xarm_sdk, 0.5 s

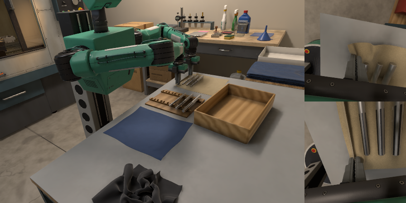R 360 275 18, 0 -1 -100, 99 -11 0, 2. L 381 450 18, 1 0 -100, 99 -11 1, 2. Base. Camera 800 -794 514, -45 76 -48, 87 48 -6
right.set_servo_cartesian([360.2, 274.8, 17.6, 179.8, 0.6, 83.7])
right.set_gripper_position(19)
left.set_servo_cartesian([380.8, 449.6, 17.7, 179.7, -0.1, 83.6])
left.set_gripper_position(17)
base.move(0.0, 0.0, 0.0)

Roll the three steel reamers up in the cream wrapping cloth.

right.set_servo_cartesian([371.2, 271.8, 30.3, 179.8, 0.6, 83.7])
right.set_gripper_position(31)
left.set_servo_cartesian([389.4, 449.3, 31.4, 179.7, -0.1, 83.6])
left.set_gripper_position(14)
